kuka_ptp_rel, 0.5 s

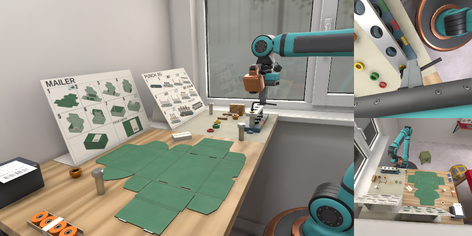R joints 15 -31 119 0 92 -86, 331 -74 126, 0 -1 -100, -94 33 -1, 0. Camera 228 880 331, 46 -85 -27, -89 -46 -7

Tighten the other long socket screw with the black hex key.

PTP_REL {A1 -7.09, A2 5.45, A3 -2.94, A4 0.10, A5 -2.42, A6 1.53}
GRIP(0.2)
